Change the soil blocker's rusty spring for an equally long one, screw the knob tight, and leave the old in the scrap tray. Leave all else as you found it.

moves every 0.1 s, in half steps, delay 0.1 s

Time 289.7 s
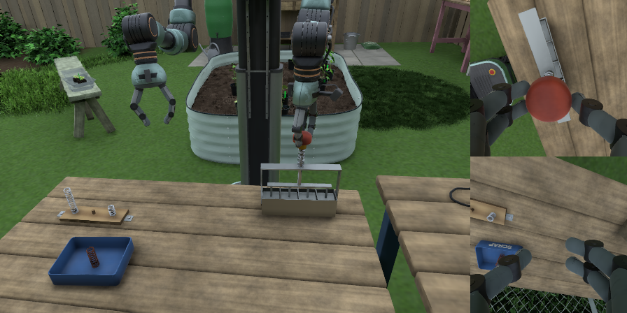C530 R443588457507596474598498520036t500473646i512526646m488526646e454552548 L539595434500600500454500411041t500530646i512473647m488472647e558541512

L500498503500588500500
L500498503500610500500i500513497m500513497
L501498504499614501500
L503498503499616501500
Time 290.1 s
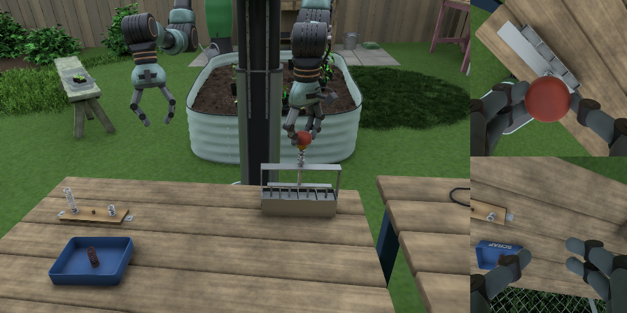C530 R443588457507596474598498520036t500473646i512526646m488526646e454552548 L539595434500600500416500446038t500528645i512473646m488473646e558541512

L501498501500616500500
L501498501499616499500
L501498501500616500500
L501498501500618500500
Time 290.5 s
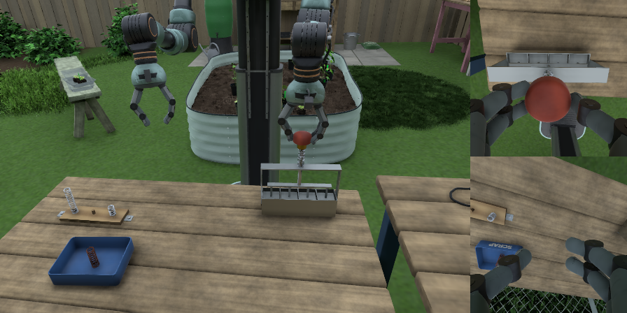C530 R442588457507596474598498520036t500473646i512526646m488526646e454552548 L539595434500600500403500525038t500528645i512473646m488473646e558541512

L501498501500618500500
L501498501499616501500
L500498503500618500500
L500498503500616500500
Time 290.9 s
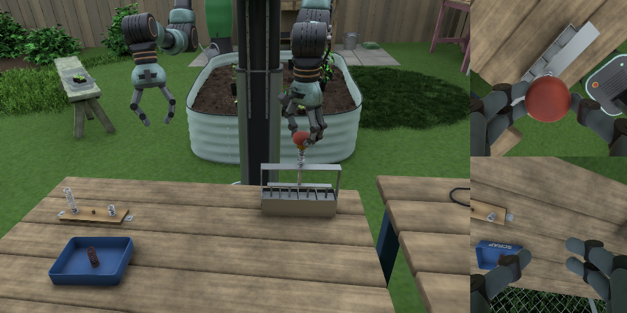C530 R443588457507596474598498520036t500473646i512526646m488526646e454552548 L539595434500600500454500589038t500528645i512473646m488473646e558542512

L500498503500618500500
L501498501500616500500
L500498503500618500500
L499498501500618500500
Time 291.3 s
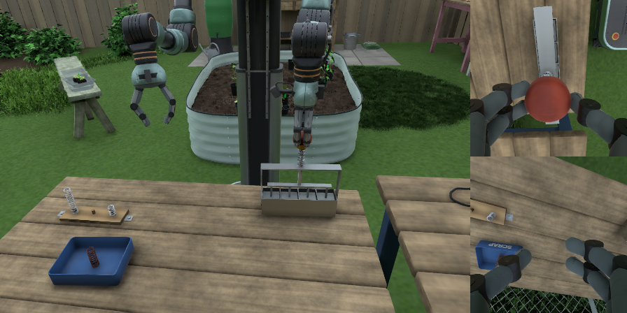C530 R443588457507596474598498520036t500473646i512526646m488526646e454552548 L539595434500600500534500594038t500528645i512473646m488473646e558542512

L499498501500616500500
L499498501500616500500
L500498503500618500500
L500498503500616500500
